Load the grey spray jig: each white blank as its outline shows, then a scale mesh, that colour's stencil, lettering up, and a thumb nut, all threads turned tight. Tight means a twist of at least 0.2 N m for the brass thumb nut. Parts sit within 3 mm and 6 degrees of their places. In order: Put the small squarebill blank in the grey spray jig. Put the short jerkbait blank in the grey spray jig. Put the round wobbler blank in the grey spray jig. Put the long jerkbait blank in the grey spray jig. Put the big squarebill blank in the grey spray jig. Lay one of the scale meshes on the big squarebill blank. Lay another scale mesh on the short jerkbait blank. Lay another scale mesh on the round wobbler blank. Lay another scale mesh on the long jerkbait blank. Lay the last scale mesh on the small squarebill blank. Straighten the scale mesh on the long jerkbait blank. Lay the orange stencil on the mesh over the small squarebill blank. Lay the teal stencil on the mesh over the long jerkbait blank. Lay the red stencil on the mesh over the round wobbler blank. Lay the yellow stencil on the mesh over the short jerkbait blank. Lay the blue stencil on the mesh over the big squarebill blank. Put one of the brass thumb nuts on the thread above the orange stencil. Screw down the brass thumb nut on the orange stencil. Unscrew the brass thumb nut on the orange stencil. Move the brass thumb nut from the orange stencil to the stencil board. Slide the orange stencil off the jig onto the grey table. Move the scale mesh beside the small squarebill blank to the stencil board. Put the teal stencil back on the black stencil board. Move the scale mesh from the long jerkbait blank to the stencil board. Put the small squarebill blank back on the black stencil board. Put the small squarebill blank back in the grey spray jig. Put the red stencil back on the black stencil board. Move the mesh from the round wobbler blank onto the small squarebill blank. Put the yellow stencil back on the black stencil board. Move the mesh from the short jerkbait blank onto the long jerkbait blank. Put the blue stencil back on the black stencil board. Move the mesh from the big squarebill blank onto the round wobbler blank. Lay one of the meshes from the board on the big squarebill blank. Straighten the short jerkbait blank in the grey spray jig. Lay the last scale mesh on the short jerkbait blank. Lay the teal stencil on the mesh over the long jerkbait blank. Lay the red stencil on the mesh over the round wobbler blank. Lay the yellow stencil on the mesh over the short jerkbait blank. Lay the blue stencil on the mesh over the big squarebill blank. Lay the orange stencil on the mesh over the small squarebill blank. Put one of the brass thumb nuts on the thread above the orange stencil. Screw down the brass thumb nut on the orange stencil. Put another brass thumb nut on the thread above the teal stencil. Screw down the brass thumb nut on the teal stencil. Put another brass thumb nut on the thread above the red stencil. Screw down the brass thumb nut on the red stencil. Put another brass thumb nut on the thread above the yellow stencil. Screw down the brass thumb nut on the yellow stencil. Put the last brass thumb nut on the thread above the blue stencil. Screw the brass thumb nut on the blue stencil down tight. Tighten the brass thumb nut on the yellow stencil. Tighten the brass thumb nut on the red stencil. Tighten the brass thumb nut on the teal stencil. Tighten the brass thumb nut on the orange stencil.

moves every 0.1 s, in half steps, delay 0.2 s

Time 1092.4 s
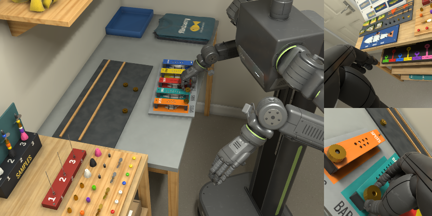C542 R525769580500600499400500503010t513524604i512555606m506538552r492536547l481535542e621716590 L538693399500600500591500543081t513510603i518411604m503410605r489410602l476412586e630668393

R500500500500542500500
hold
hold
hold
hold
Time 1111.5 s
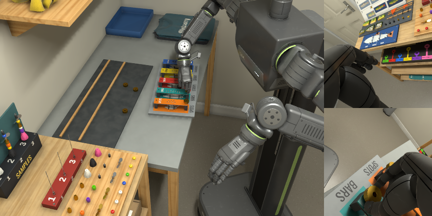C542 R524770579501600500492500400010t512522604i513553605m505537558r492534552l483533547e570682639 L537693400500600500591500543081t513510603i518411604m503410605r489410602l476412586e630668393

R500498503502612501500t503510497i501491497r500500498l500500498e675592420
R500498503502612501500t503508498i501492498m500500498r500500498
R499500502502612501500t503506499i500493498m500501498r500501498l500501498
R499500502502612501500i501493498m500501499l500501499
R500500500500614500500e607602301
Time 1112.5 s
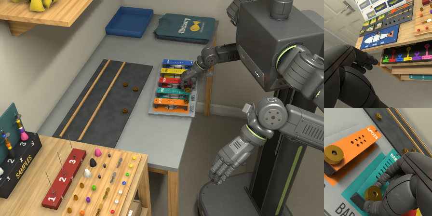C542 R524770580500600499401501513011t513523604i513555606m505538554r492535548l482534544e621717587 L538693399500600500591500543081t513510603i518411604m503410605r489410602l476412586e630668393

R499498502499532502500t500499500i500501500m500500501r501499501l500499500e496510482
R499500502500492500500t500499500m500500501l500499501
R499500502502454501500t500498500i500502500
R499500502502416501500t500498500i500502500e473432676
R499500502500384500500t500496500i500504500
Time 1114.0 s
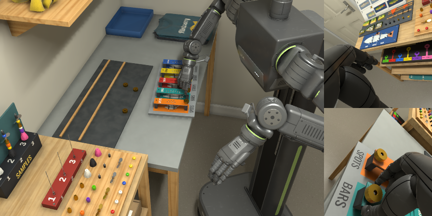C542 R524771580500600502479502402022t513515604i513563606m505537562r491533555l482533549e571681639 L537693400500600500591500543081t513510603i518411604m503410605r489410602l476412586e630668393

R501496498497372500500t500505500i500494500
R500496500498388499500t500504500i500495500
R500498500498438499500t500504500
R502498501501494498500t500501500i500497499
R502500501500548500500t500507498i501491497m500500499r500501499l500500499
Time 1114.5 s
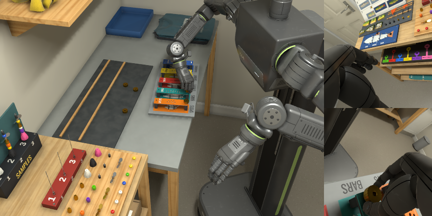C542 R524770579500600499558500418013t513521605i513556606m505537562r491533555l482533550e559689635 L537693400500600500591500542081t513510603i518411604m503410605r489410602l476412586e630668392

R502500501500582500500t501512497i502486496m500500497r500500498l501500498
R502500501500602500500t501514496i502485495r500500497e545452520
R500498500500608500500t502514496i502485495m500500497l501500498e568470515
R500498500500610500500t503515496m500500497r500500498l501500498e608508502
R502498501499610502500r500500498e650550478
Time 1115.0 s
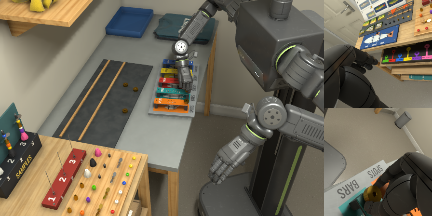C542 R524770579500600500508500400011t512522604i513553605m505537559r492533553l482533548e565682639 L537693400500600500591500543081t513510603i518411604m503410605r489410602l476412586e630668393

R500498503499612502500m500500497r500500498l500500498e672576452
R500498503500612500500e677592421
R500498503500612500500i502486496m500500498r500500498l500500498
R499498502502614501500m500500498r500501498
R499500502502614501500t503513496i502486496l500501498
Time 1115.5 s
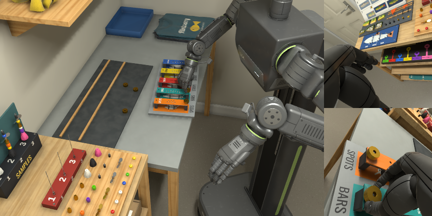C542 R524770580501600499433500425010t511522604i513554605m506537555r492533550l482533545e598697628 L538693400500600500591500543081t513510603i518411604m503410605r489410602l476412586e630668392

R500500500502614501500t503512497i502488496m500501498e610602300
R500500500500614500500t503509498i502490497r500501499e573578316
R500500500500612500500t502508498i501491497l500501499e541558339
R500500500500602500500t503508498e519544370
R500498500500586500500t503509498r500501499e503534398
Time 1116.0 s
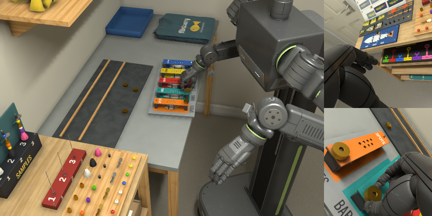C542 R524770580500600499400500498011t512522604i513554605m506538553r492535548l482534543e620716592 L538693400500600500591500543081t513510603i518411604m503410605r489410602l476412586e630668393

R500498500502560501500t503511497i502489497e497524433
R500498500502534501500t503514497i502486496
Rt503514496i502485495r499501500
hold
Rt503512497i502487496
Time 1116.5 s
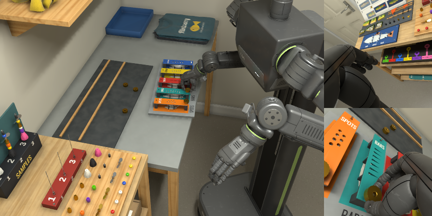C542 R524770580500600500408500539011t512523604i513554605m506538553r492536547l482535543e621720579 L538693400500600500591500543081t513510603i518411604m503410605r489410602l476412586e630668392

Rt503511497i502488497
Rt502507498i501492498
R499498502497500500500t500502500i500498500e498498513
R499500502497492500500t500499500i500501500e498492536
R499500502500470500500t500499500i500501500
R499500502501440498500t500499500i500502500
R500500503502410501500t500498500i500502500
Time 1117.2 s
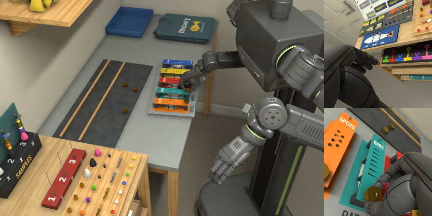C542 R524770580500600499407500537013t512521605i512555606m506538552r491536547l482535543e620719584 L538693399500600500591500542081t513510603i518411604m503410605r489410602l476412586e630668392

R500500503500388500500t500494500i500507500m500499502r500500501l500500501e426388726
R500500503500376500500t501494500m500500505r501497503l500498504
R500500500498376499500t501496500m500500506r500499503l500499503
R500500500498388499500t501499500m500500505r500499506l501498503
R501500498498402499500t500501500m500500504l501500504e324376601
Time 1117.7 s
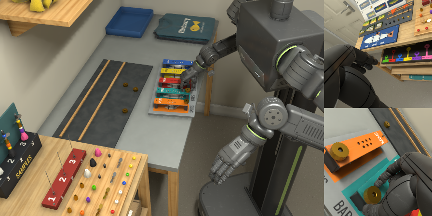C542 R524770580499600501406500466022t512515605i512562606m506537556r492534549l481534545e603697627 L538693400500600500591500542081t513510603i518411604m503410605r489410602l476412586e630668393

R501500498498410499500m500499504r500499504e362418553
R500498500498410499500r500500502e385446525
R497498500500406500500l500500501e413476510
R498498499499398502500r500500501e448516497
R501496496497386500500e453534490
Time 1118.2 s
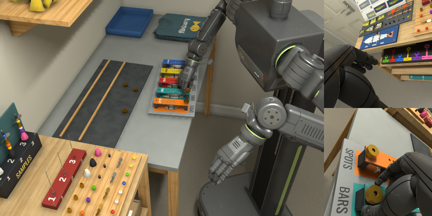C542 R525771580501600501453501412022t513515605i512563606m506536562r491534555l482533549e573679640 L537693400500600500591500543081t513510603i518411604m503410605r489410602l476412586e630668393

R502494494496376499500t500505500i500494500l500500501
R502494497496370499500
R502496501498378499500t500505500i500493500
R502498501498394499500t500505500i500495500
Rt500504500
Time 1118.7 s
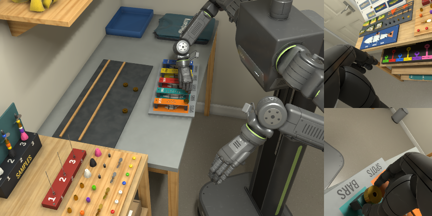C542 R525770579499600500536500407016t513519605i513558606m506536562r492534556l482533550e560686637 L537693400500600500591500543081t513510603i518411604m503410605r489410602l476412586e630668393

R501498498500490500500t500505499i501493498r500500499l501500499e487500498
R503500500500542500500t500509497i502487496m500500498r500500497l501500498
R503500500500580500500t500512497i502486496m500500497
R502500501500602500500t501514496i502487496l500500498
R500498500500612500500t503515496i502487496m500500497r500500498l500500498e531434522
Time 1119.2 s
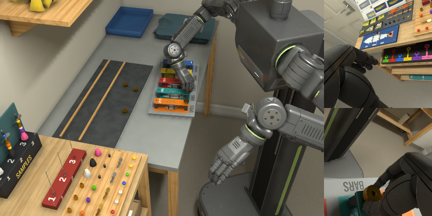C542 R525770579500600499554500416011t512522604i513554605m506536561r492534554l482533549e558685637 L537693400500600500591500542081t513510603i518411604m503410605r489410602l476412586e630668393

R500498500500614500500m500500497r500500498e565468516
R500498500500614500500t504514496r500500498l501500498e612516503
R500498503499616502500t504513496m500500497r500500498e666562480
R500498503499616502500e704604442
R500498503499618502500t504513497i501489497m500500497r500500498l500500498e713628396
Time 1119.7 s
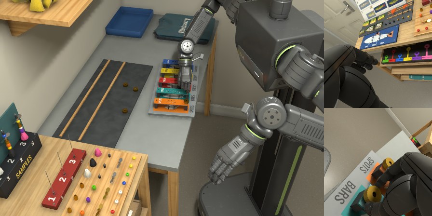C542 R524771579501600500477500403011t511522604i513553605m506537557r492534551l482533546e575682639 L537693400500600500591500542081t513510603i518411604m503410605r489410602l476412586e630668393

R500498503500618500500i502488496r500500498
R500498503502618501500t504514497m500501498
R499500502502618501500t504512497i502488496r500501498l500501499
R500500500503618500500e594598291
R502500501501618498500t504511497i501490497e556574313
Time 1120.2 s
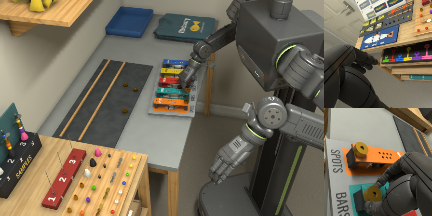C542 R524770580500600499412500452011t512522604i513554605m506537553r492533549l482533544e614708611 L538693400500600500591500543081t513510603i518411604m503410605r489410602l476412586e630668392

R502498501500610500500e527552349
R500498503500596500500t504512497i502488497r500501499l500501499e509538383
R499498502502570501500t502506499i501494499r500501500e498524424
R499498502499540502500t499500500i500499500r500499500l500500501
R499498502499504502500t499499500i500501500r500499500l500499501e498494523
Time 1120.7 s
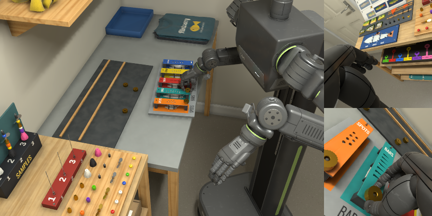C542 R524771580501600499404501528011t513523604i513554605m506538553r492535547l482535543e621720581 L538693400500600500591500543081t513510603i518411604m503410605r489410602l476412586e630668392

R500500503500468500500t500498500i500501500e496476584
R500500503503432500500t500498500i500502500
R500500503502402501500t500497500i500503500
R500500503500384500500t500494500i500507500m500499503r500500503l501499502
R500500503500374500500m500499506r500499503l501499503
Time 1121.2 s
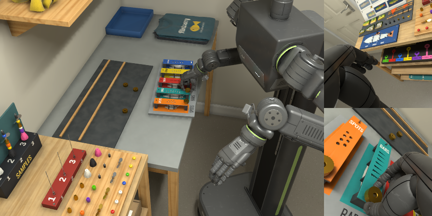C542 R524770580500600500401500514015t512520604i513557606m506538553r492534547l482534544e618713600 L538693399500600500591500542081t513510603i518411604m503410605r489410602l476412586e630668392

R500500500498378499500t501498500m500499507r500500506e312336705
R500500500498392499500e297344651
R501500498498404499500m499500504r500500502l500500503e330384589
R501500498498408499500r500500502e364424544
R500498500498408499500e389452520
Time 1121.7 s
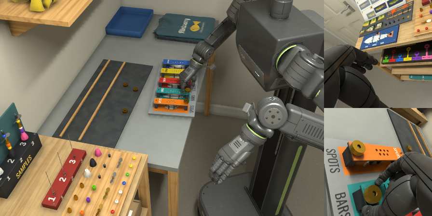C542 R525771580500600500425500434022t513515604i513563606m506536560r492534553l482533547e584684638 L538693400500600500591500542081t513510603i518411604m503410605r489410602l476412586e630668393

R497496500499404502500l500500502e425490504
R498496499497392500500r500500501l500500501e446518495
R501496496496380499500t500502500i500496499
R502494494496372499500t500505500i500494499
R502496497497372500500i500494500
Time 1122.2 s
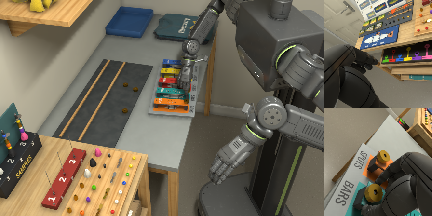C542 R524771580500600501488501401022t513516604i513564606m505536562r492533555l482533550e567681639 L538693400500600500591500543081t513510603i518411604m503410605r489410602l476412586e630668393

R500496500498386499500t500504500
R502498501500406500500t500504500i500496500
R502498501500456500500t500504500i500496500e477522488
R503500500500510500500t500501499i500497499
R503500500501560498500t500506498i501491498m500500499r499501499l500500499
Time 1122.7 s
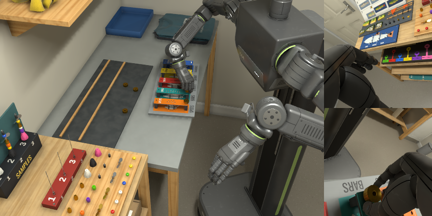C542 R524770580500600499565500424013t513521605i513557606m505536562r492533555l482533550e557690635 L537693400500600500591500543081t513510603i518411604m503410605r489410602l476412586e630668393

R503500500500592500500t501512497i502487496m500500497r500500497l500500498
R502498501500608500500t501515496i502486496l501500498
R500498500500612500500m500500497r500500498l501500498e527436520
R500500500500614500500t503514497m500500497r500500498l501501498e565476513
R500500500499614502500i501487496r500500498e614520504
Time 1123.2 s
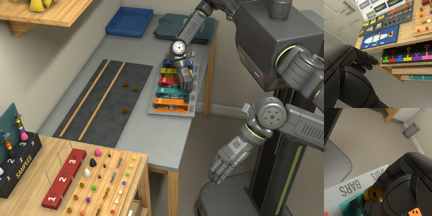C542 R525771580500600500520500402010t511523604i513555605m505536559r492533553l482533548e559677639 L537693400500600500591500543081t513510603i518411604m503410605r489410602l476412586e630668392

R500498503499614502500t504514496m500500497r500500498l500500498e681576477
R500498503499616502500e720620433
R499498502499618502500t504515496m500500498r500500498l500500498
R499500502502618501500
R499500502502618501500m500501498r500501498l500501498
